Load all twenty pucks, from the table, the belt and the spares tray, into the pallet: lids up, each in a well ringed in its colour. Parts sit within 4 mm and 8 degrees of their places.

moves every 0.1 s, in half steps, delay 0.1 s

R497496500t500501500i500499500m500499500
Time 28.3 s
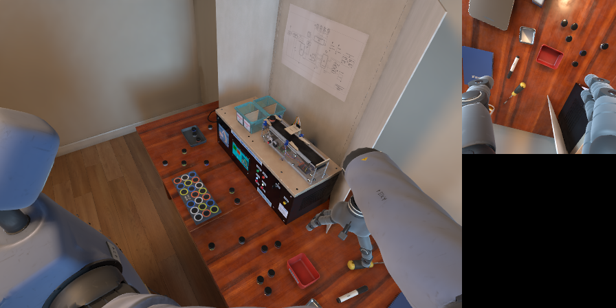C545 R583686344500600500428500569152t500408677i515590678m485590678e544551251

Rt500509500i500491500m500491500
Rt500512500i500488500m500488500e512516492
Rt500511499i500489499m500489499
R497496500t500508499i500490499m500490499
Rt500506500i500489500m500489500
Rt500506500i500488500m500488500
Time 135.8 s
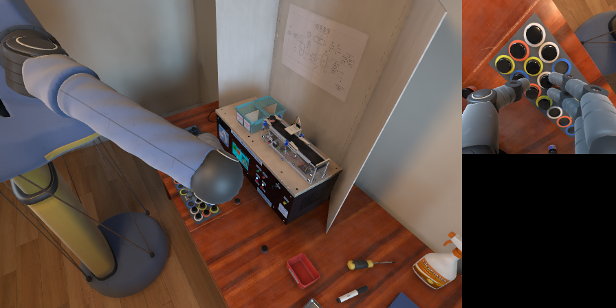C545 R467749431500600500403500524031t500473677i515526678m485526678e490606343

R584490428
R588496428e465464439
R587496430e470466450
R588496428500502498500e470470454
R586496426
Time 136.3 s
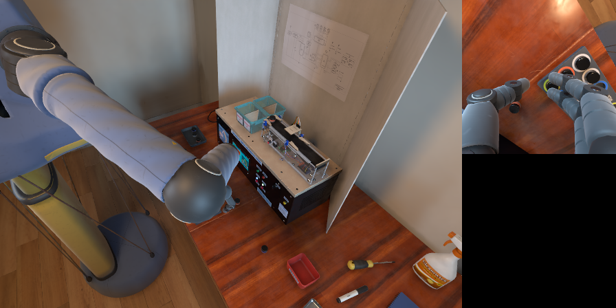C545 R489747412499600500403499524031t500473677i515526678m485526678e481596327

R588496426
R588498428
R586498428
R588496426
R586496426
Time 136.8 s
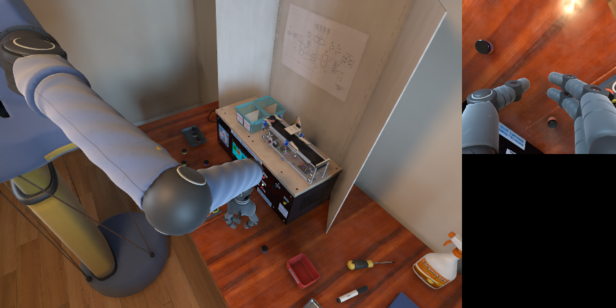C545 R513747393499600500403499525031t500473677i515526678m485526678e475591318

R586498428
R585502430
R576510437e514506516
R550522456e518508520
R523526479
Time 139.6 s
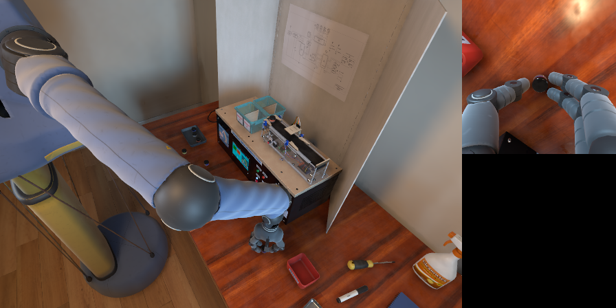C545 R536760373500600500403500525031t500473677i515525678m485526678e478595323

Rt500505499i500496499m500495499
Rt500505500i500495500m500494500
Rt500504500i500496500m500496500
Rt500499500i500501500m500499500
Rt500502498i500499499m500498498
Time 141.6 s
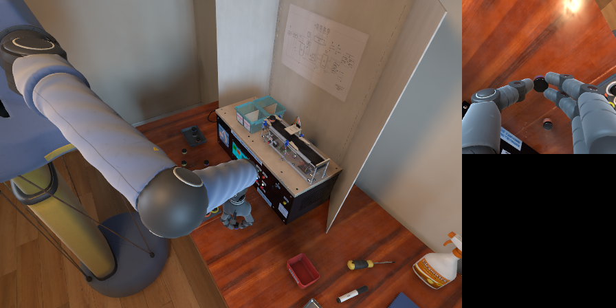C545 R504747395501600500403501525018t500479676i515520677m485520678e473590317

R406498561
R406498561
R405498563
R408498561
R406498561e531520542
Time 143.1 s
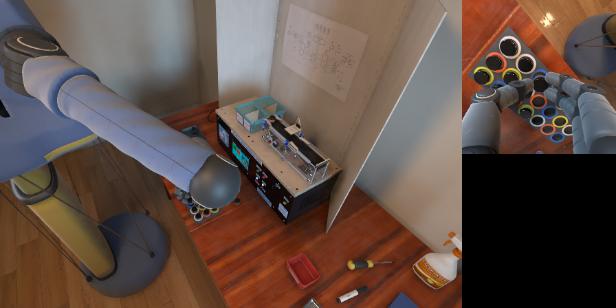C545 R452752429500600500403500525018t500479676i515520677m485520678e489609343

R498500500
R498504500
R498508500
R498508502
R498510502
R498510500
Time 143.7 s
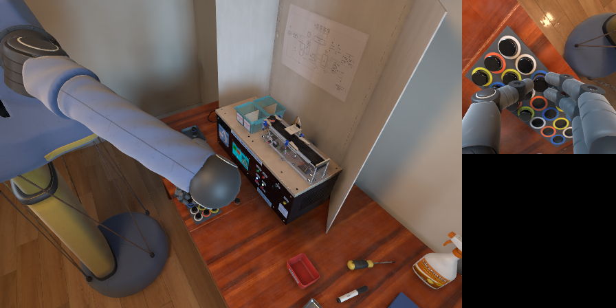C545 R452754429500600500403500525018t500479676i515520677m485520678e489609343

R496508499
R496508499
R498508500
R498508500
R498504502e502496500
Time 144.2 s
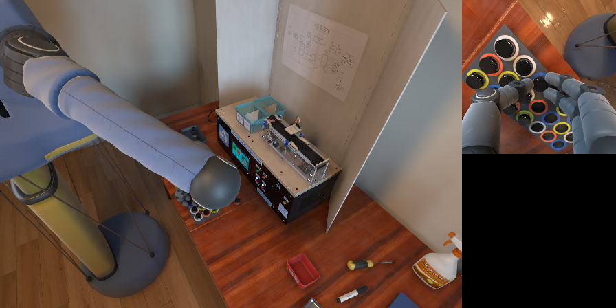C545 R452757429500600500403500525018t500479676i515520677m485520678e489611344

R498496500e497498496
R498496502
hold
R498498502
hold
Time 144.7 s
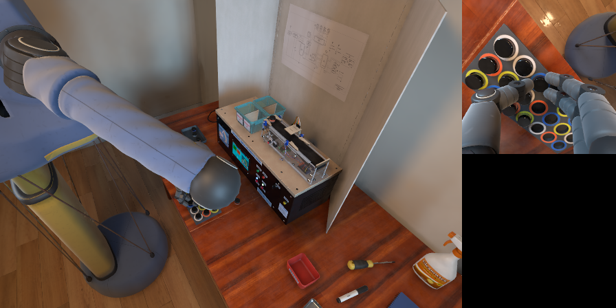C545 R452757429500600500403500525018t500479676i515520677m485520678e489611344

hold
Ri500496499
Rt500502499i500498499m500498499
Rt500499500i500501500m500501500
Rt500498500i500502500m500502500
Rt500497500i500503500m500503500
Rt500497500i500503500m500503500
Ri500503500m500503500
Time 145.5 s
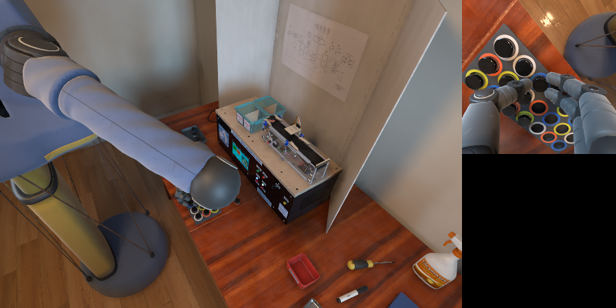C545 R452757429500600500403500525023t500476676i515522677m485522678e489611344

Ri500501500
hold
R498496502
hold
R500484500t500499500i500501500m500501500
R502468500
R524454503t500498501i500502501
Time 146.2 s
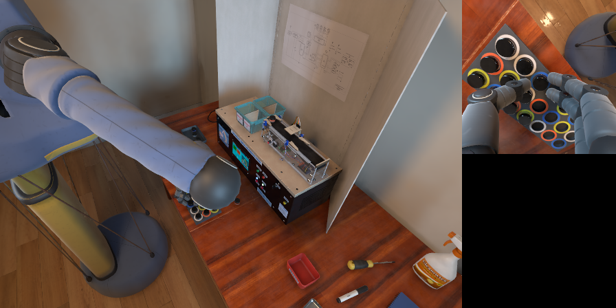C545 R453755429500600500403500525028t500474676i515524677m485525678e489611343

R556448505m500501501
R584462507
R602480509m500501500
R607494512e506480503
R607496512e509482509
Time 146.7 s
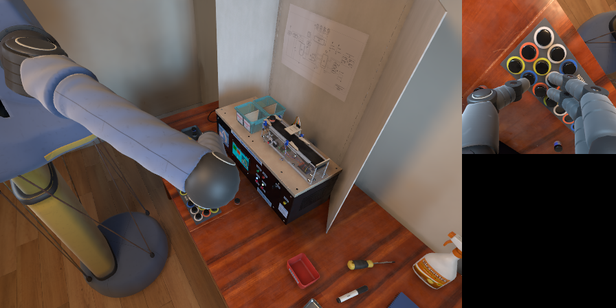C545 R472747431500600500403500525031t500473677i515526678m485526678e488604339

R606496509
R606496509
R604502509
R602508509
R576518506
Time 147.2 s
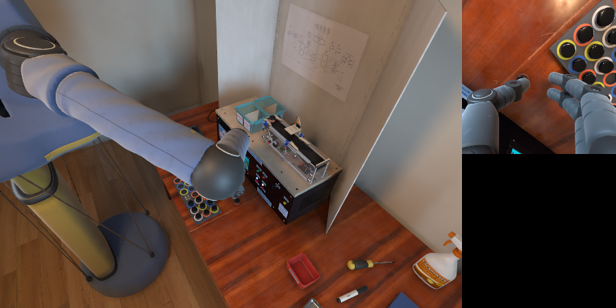C545 R500748433499600500403499525031t500473677i515526678m485526678e491601343

R542526505e510508519
R512522502
R500508500
hold
hold
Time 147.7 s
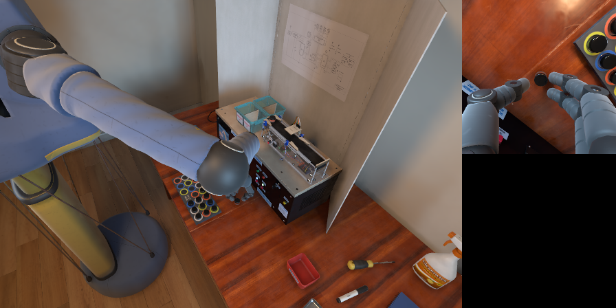C545 R509753434499600500403500525031t500473677i515526678m485526678e493602347

R496510501
R496524501
R496530501
R498526502
R498516500
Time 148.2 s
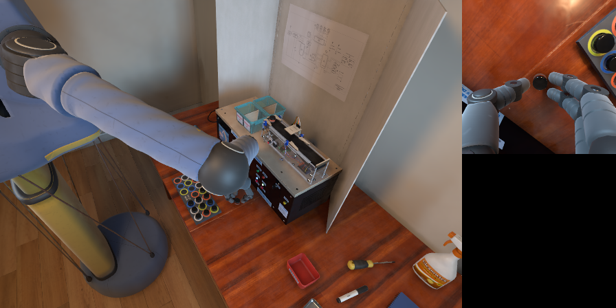C545 R509758434500600500403500525031t500473677i515526678m485526678e493605349

hold
R498496500
hold
Rt500505500i500495500m500496500
Rt500511500i500489500m500489500
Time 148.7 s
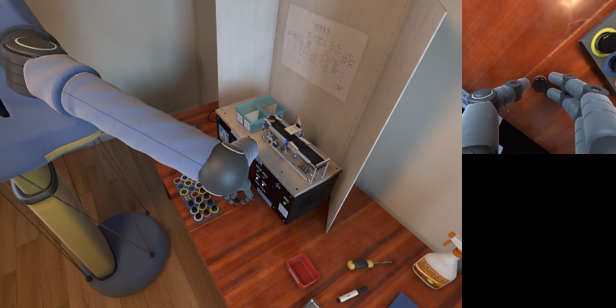C545 R509760434500600500403500525031t500473677i515526678m485526678e493606349

Rt500503499i500498499m500499500
Rt500505498i500496499m500496499
Rt500507497i500495498m500495498
hold
R498494500m500494498
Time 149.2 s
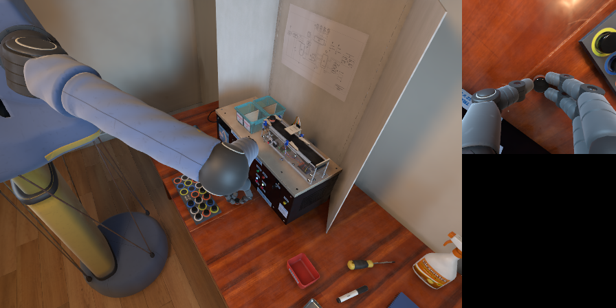C545 R509760434500600500403500525019t500479676i515520678m485521678e493606349

R496480499t500506498i500494498
R492462501
R471444506
R444438511
R417454516e497486490
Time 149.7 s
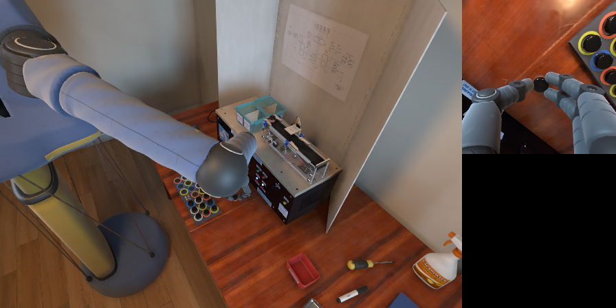C545 R505751435500600500403500525018t500480676i515520678m485521677e493603347

R401478518e502498502
R393494521
R391498520
R391498518500498500500
R391500518
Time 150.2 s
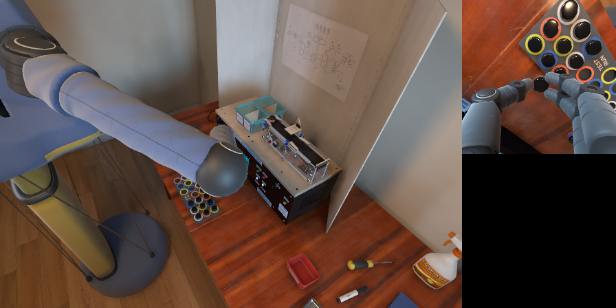C545 R479747439500600500403500525018t500480676i515520678m485521677e493604347

R393506519e510524530
R405512518
R434520514500500502500
R463526505
R486518500
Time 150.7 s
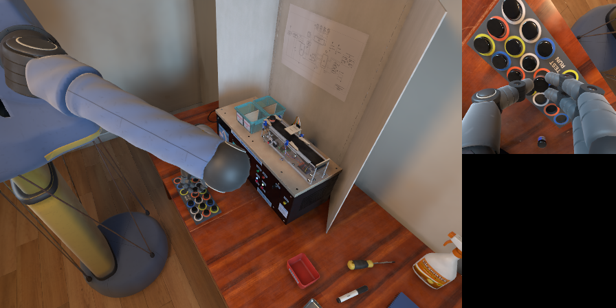C545 R457751443500600500403500524018t500480676i515520678m485521677e495611355

hold
hold
hold
hold
R498502502
R500506502
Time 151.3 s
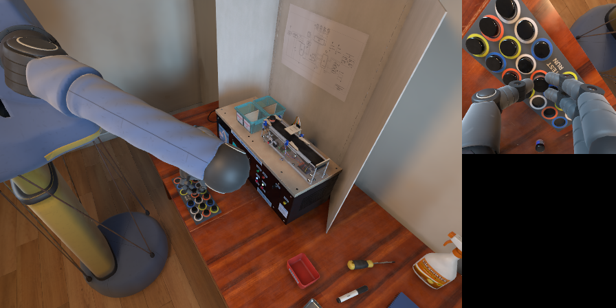C545 R456752443500600500403500524018t500480676i515520678m485521677e495613356

R498508500
R498508500
R498510500
R498510502
R498508502
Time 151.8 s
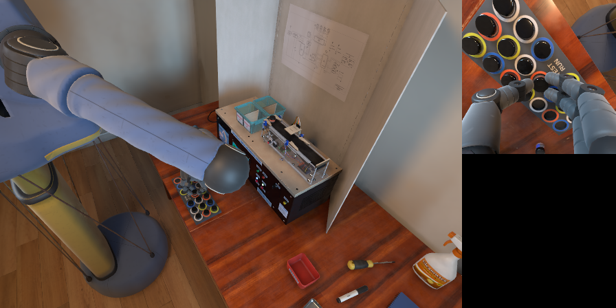C545 R456755443500600500403500524018t500480676i515520678m485521677e495614357

R498508502
R498506500
R496502499
R498498500
hold
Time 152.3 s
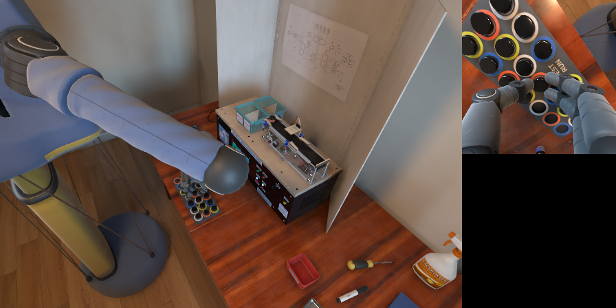C545 R456757444500600500403500524018t500479676i515519677m485521677e495615357

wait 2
R496498501
hold
Rt500505499i500496499m500496499
Rt500502500i500499500m500499500
R496496499t500499500i500501500m500501500
Rt500498500i500502500m500502500
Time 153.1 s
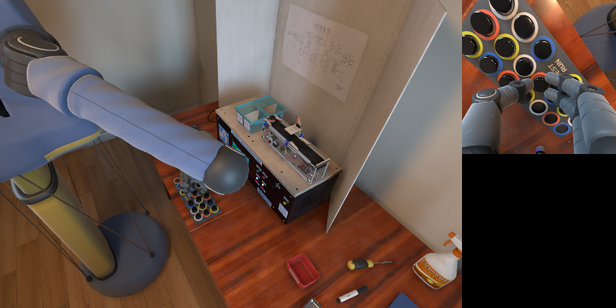C545 R456757444500600500403500524019t500479676i515520678m485521678e495615357

R498498500t500497500i500503500m500503500
Rt500497500i500503500m500504500
Rt500497500i500503500m500502500
hold
hold
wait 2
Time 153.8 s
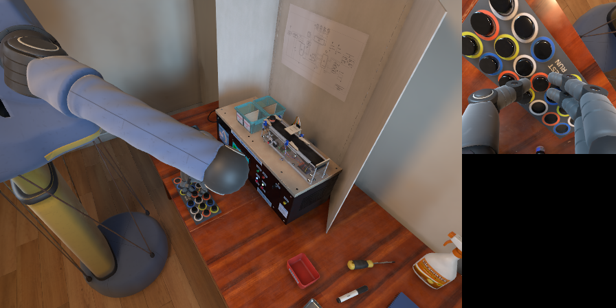C545 R456757443500600500403500524028t500474676i515524678m485525678e495615357

hold
R498494502
R498480502
R497464508t500499500i500501500
R493452537m500501500
R491450569t500499500i500501500
R488466595t500499500e534506595
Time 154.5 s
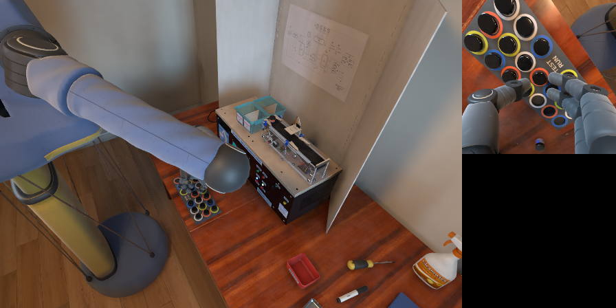C545 R456751446500600500403500524029t500474676i515525678m485525678e496614358

R486486607
R484496611
R484496611
R486496607
R484496609e510516610
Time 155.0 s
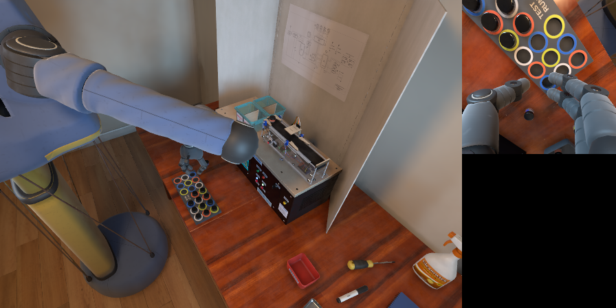C545 R453747473500600500403500524030t500473676i515526678m485526678e503618387

R484496611e506512612
R486498609e501512607
R486498609500502500500e495514602
R486496609e494510598
R486496609e489506599
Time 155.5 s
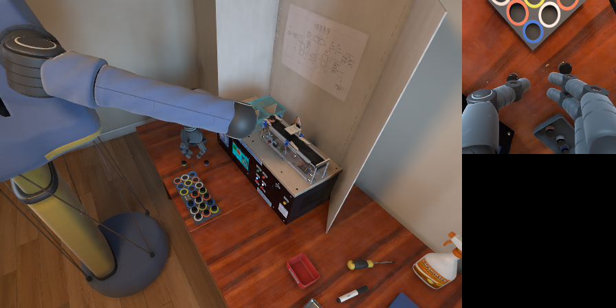C545 R450747502500600500403500525031t500473676i515526678m485526678e504622417

R486498609
R484496609
R484496609
R484498607
R486498609
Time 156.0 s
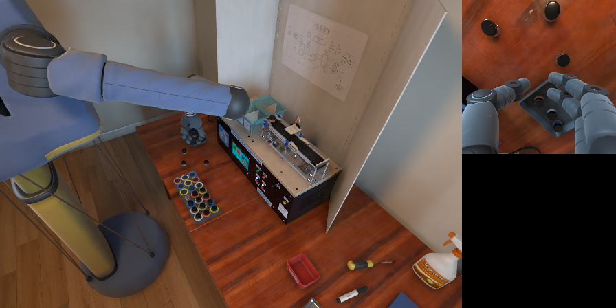C545 R447747531499600499403500525031t500473676i515526678m485526678e500624445

R487502605e469504589
R486508597e468504581
R489518567
R494524535
R497518512
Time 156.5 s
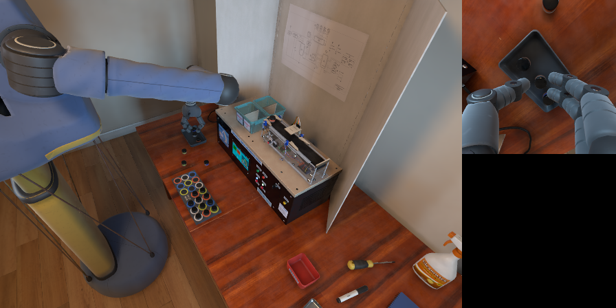C545 R444749556499600499403500525031t500473676i515526678m485526678e491626467

hold
hold
hold
R498510498
R500524498
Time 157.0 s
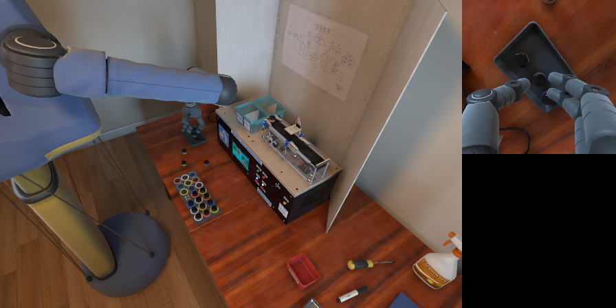C545 R444752558500600500403500525031t500473676i515526678m485526678e490628468

R500530498
R498526500
R496516499
R496504499
hold
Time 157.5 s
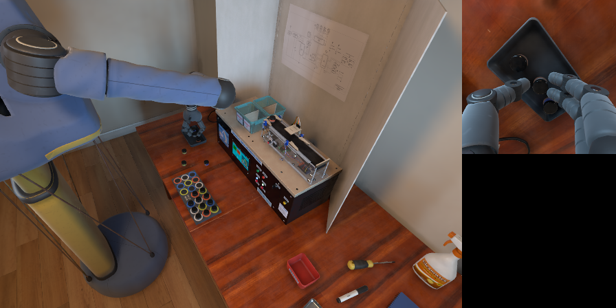C545 R444759557500600500403500525031t500473676i515526678m485526678e489632468

hold
Rt500504500i500496500m500496500
Rt500511500i500489500m500489500
Rt500503500i500498500m500498500
Ri500498500
Rt500502499i500499500m500498499
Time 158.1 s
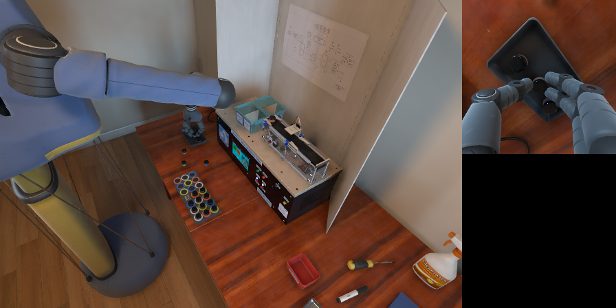C545 R444758557500600500403500525020t500478677i515519678m485522679e489631467

Rt500506499i500496499m500495499
Rt500509498i500494499m500492499
Rt500509497i500494498m500491498
R498496500m500490497
R498482500m500489497
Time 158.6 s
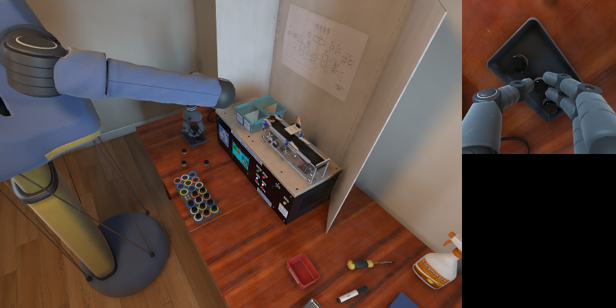C545 R444758557500600500403500525017t500480676i515515677m485523679e489631467

R499462494
R502446470
R508444440500498500500
R513462413500496500500e540472426
R515482399500496500500
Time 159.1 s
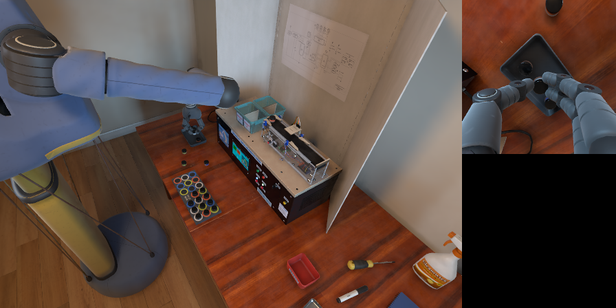C545 R445749551500600500403500524016t500480676i515515677m485523679e493627461

R513496393498494500500
R514498391498494502500
R514498391498496502500
R514498393498496500500e523488398
R514500393498494500500e519486400
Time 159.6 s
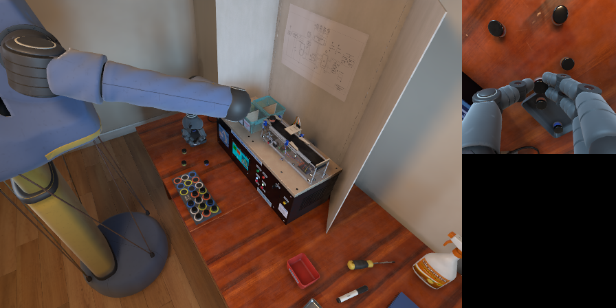C545 R450747523500600500402500520016t500480676i515515677m485523679e502623436

R515500395e515486395
R514498391500496500500e510486388
R514498391500494500500
R516498393t500507498i500499500m500488496
R516498393498496500500
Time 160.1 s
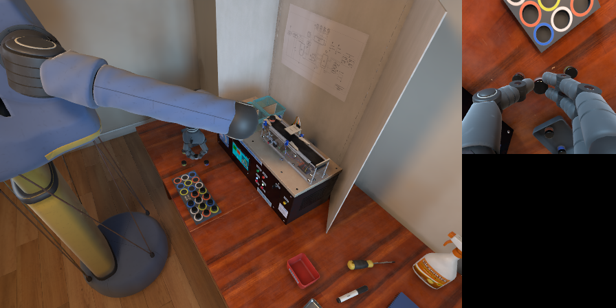C545 R454747494500600501401500516016t500480676i515515677m485523679e505620408

R515498395498494500500
R513498395e489474384
R513504395500496500500e482472385
R512510403500496500500e478480390
R509520433
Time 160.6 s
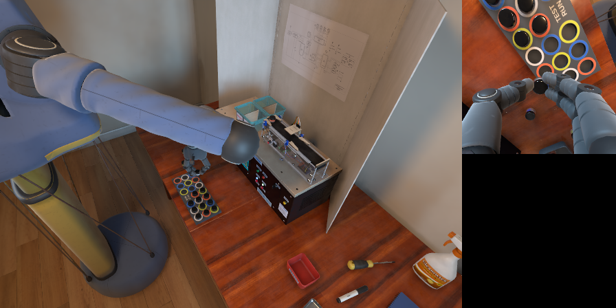C545 R458747466500600500401500512016t500480677i515515677m485522679e502614379

R502524466
R501516490
R500506498
hold
hold
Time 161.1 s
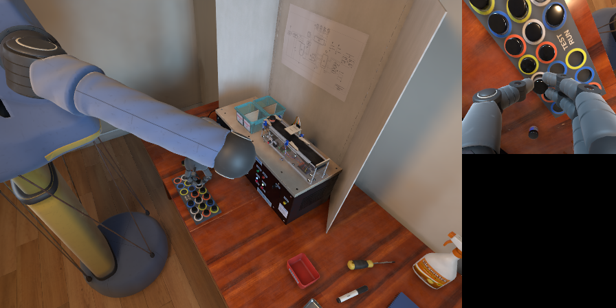C545 R460752457500600500401500511016t500480677i515515677m485522679e500615369

hold
hold
R498498502
R498504504
R498508504
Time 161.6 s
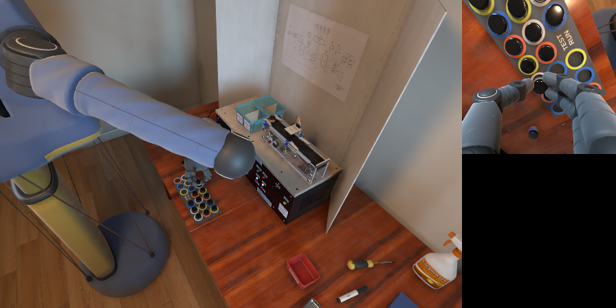C545 R460752457500600500401500511016t500480677i515515677m485522679e499615369

R496508501
R496508501
R498508500
R498508500
R498508500
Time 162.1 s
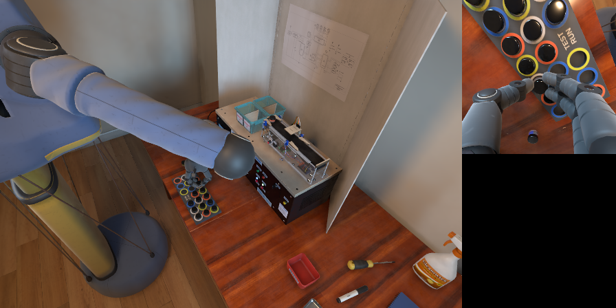C545 R460755457500600500401500511016t500480677i515515677m485522679e499616370

R498510502
R498508502
hold
R498498500
hold
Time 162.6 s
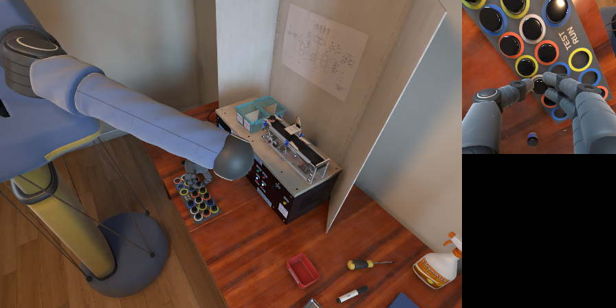C545 R460757457500600500401500511016t500480677i515515677m485522678e499618370

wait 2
Ri500500501m500490496
hold
Rt500504499i500499500m500494498
Rt500501500i500499499m500499500
R498496502t500498500i500501499m500501500
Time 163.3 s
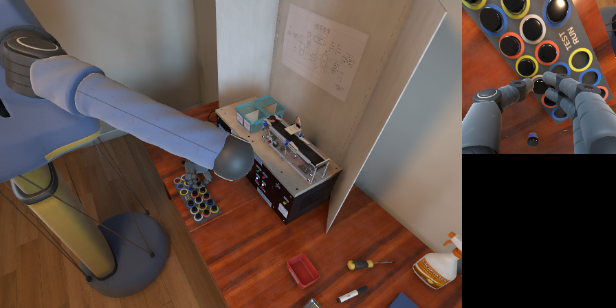C545 R460757457500600500401500511017t500480677i515515678m485523678e499618370

Rt500497500i500503499m500502500
Rt500496500i500504500m500503500
Rt500493500i500510501m500506500
Rt500493500i500510501
Ri500508501m500502500
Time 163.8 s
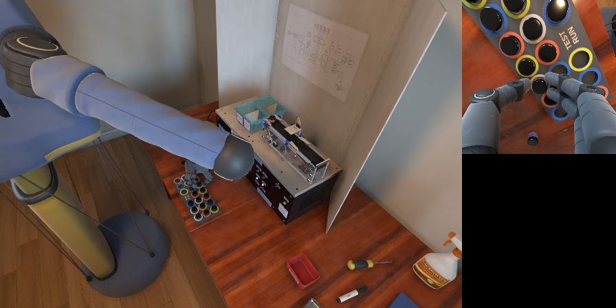C545 R460757457500600500401500511026t500474677i515520677m485527679e499618370

Ri500505500
hold
hold
hold
R498490500
R498474502
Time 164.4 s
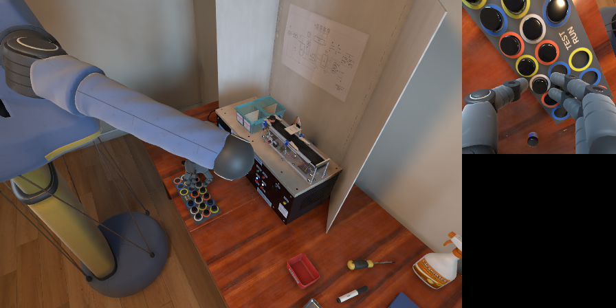C545 R460757457500600500401500511037t500470677i515528678m485529679e499618370

R500460516
R504450545500506500500
R509456576500510500500
R512474596498510500500
R515490605498510500500e522506600
